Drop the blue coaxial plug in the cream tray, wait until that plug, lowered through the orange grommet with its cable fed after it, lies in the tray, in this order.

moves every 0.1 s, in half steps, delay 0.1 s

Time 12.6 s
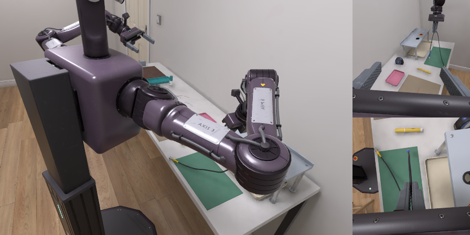C533 R561622414483592536590500543003e546570322 L468573526580533450442522421110e358570504

R506480493e501488502 Le503502503
R504480493500502500500e498482501
R504480493500502500500e499480502 Le503500503
R506478493500502500500e498484499
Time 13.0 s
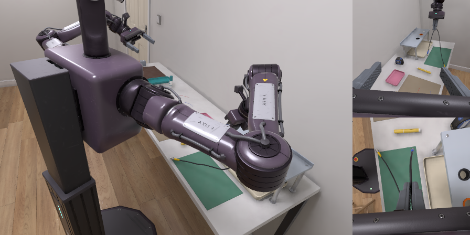C533 R563618413484592536591500541003e546566321 L468573526580533450442522421110e358570504

R504480493500504500500e499488502 Le499500502
R509472490500506500500e496482499
R525446480500510500500e487456494
R538424470500514500500e473428492
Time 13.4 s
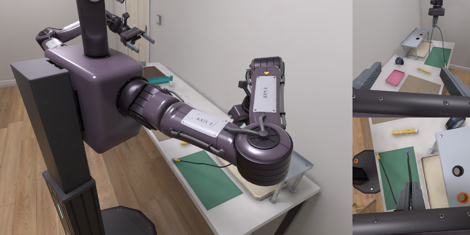C533 R566610411486592536593500536003e543559320 L468573526580533450442522421110e358570504

R547414462500518500500e460408494
R552418459500522500500e450400500
R557434457502524501500e446406505
R560454453500524500500e451422510
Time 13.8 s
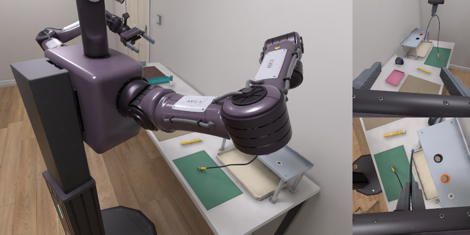C533 R578593402491592538598500521003e533539320 L468573526580533450442522421110e358570504

R560476453500524500500e467448511
R558492455500524500500
R554500458501524498500
R549502461501522498500
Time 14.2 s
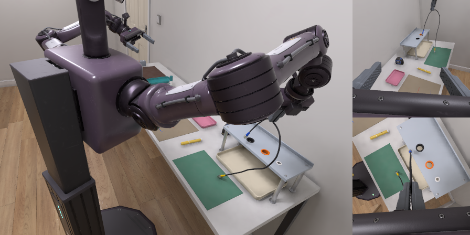C533 R591590393499592540600500503003e529532321 L468573526580533450442522421110e358570504

R541500467500518500500
R533498472498514499500
R525498478498510499500
R518498482500508500500
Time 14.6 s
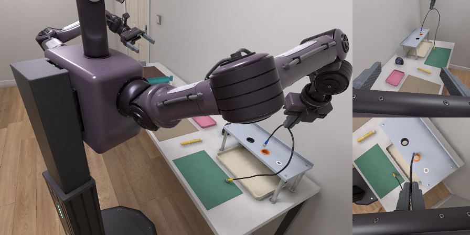C533 R599590387503592539600500492003e530531323 L468573526580533450442522421110e358570504

R512500489501506498500
R507498492501504498500
R502498494
hold
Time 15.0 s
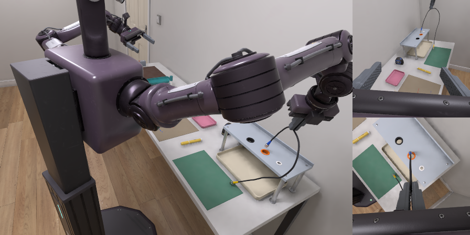C533 R601590385505592539599500488003e530531322 L468573526580533450442522421110e358570504

hold
R498498499
hold
hold
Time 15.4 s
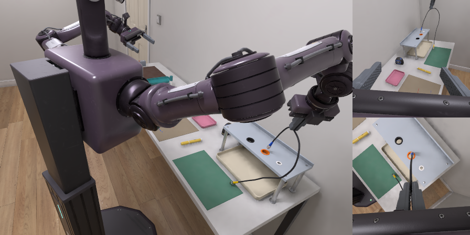C533 R601590385505592539599500488003e530531323 L468573526580533450442522421110e358570504

hold
hold
hold
hold
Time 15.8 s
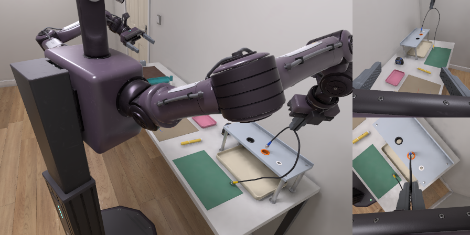C533 R601590385505592539599500489003e530531323 L468573526580533450442522421110e358570504

hold
hold
hold
hold
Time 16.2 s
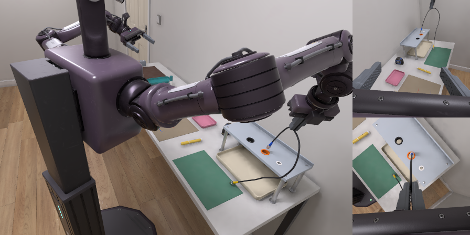C533 R601590385505592539599500489003e530531323 L468573526580533450442522421110e358570504

hold
hold
R497500497
R497502497
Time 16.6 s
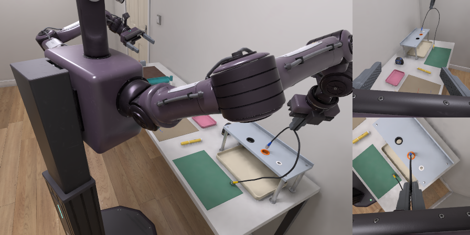C533 R601590385505592539599500488003e530531322 L468573526580533450442522421110e358570504

R497504495
R497506495
R497508497
R496512499
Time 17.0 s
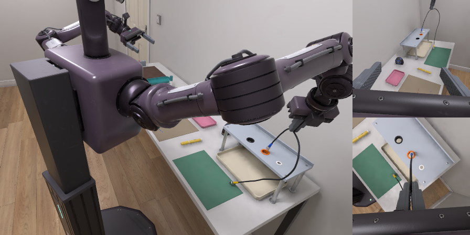C533 R601592385505592539599500489003e530532322 L468573526580533450442522421110e358570504

R496514499
R496516499
R498518501
R496524505
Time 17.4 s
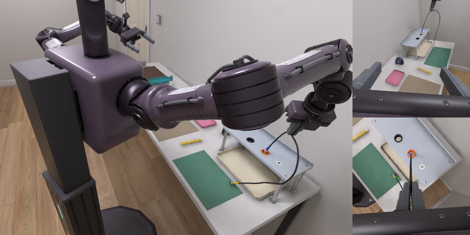C533 R601596385504592539599500489003e530534321 L468573526580533450442522421110e358570504

R498528506
R500530508
R500532508
R500532508
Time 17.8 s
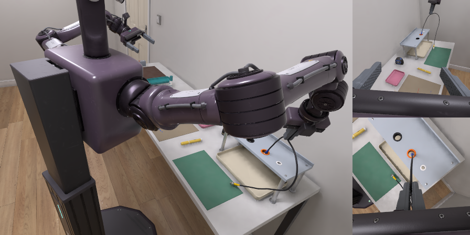C533 R601603387504592539599500489003e532538320 L468573526580533450442522421110e358570504

R499532510
R498528508
R498524508
R498520506
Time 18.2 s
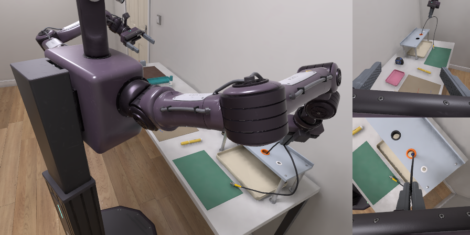C533 R601609389504592539599500489003e534541320 L468573526580533450442522421110e358570504

R499516504
R498510501
R498506501
hold
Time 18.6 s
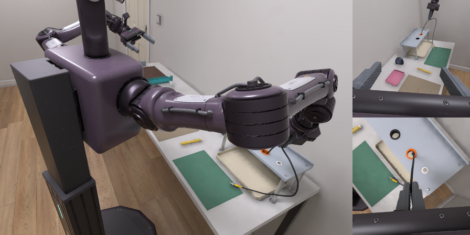C533 R601612390505592539599500489003e535542320 L468573526580533450442522421110e358570504

hold
hold
R499500498
R500504500498498499500
R503512503496496501500
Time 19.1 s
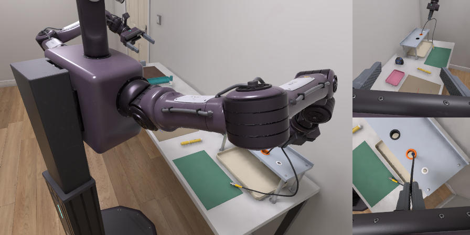C533 R602613390505592539599500489003e536542320 L468573526580533450442522421110e358570504

R505518506496492501500
R506524508496490501500
R507528511494490500500
R507532512492490500500
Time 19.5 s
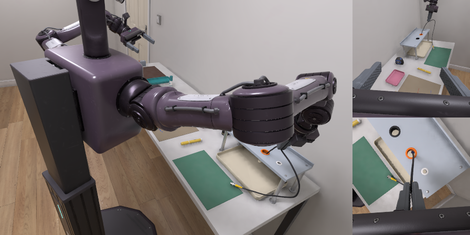C533 R603617392501594535600501495003e541542325 L468573526580533450442522421110e358570504

R508534515492488498500
R506538521490486497500
R506542523490486499500
R503540526490488499500
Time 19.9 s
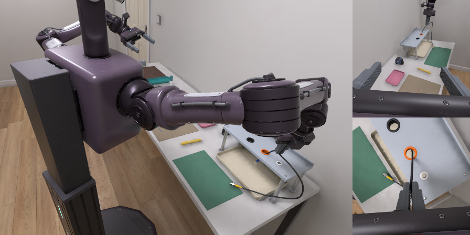C533 R605626396499596528600500505003e547542333 L468573526580533450442522421110e358570504

R500534527490490499500
R498528529490492499500
R497524530490494497500
R496520528490496497500
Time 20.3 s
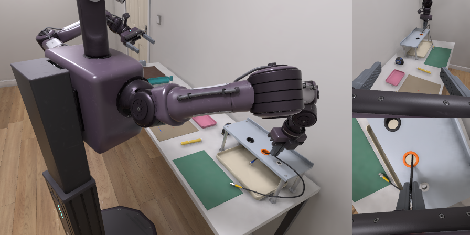C533 R606634403497598520599500512003e552540344 L468573526580533450442522421110e358570504

R494516525492498500500
R497512518496498499500
R497506510498498499500
hold
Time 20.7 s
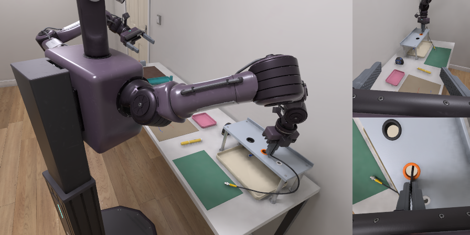C533 R605638408498599514599500514003e554539350 L468574527580533450442522421110e358570504

hold
hold
hold
R498500499500500500540
R498500499500500500540
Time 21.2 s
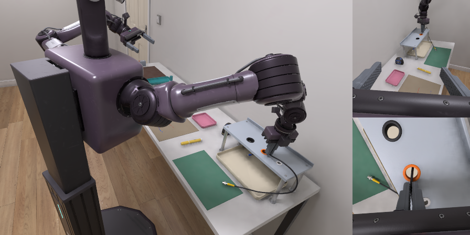C533 R605638408498599514599500514003e554538350 L468573526580533450442522421110e358570504

R499498498500500500540
R499498498500500500540
R499498498500500500540
R498498499500500500540
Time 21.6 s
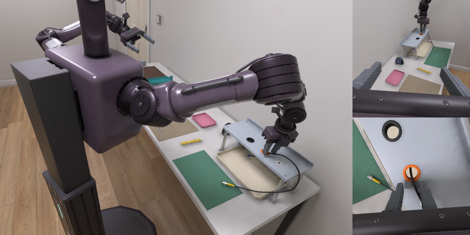C533 R605638408498599514599500515042e554538351 L468573526580533450442522421110e358570504

R498498499500500500535
hold
hold
hold
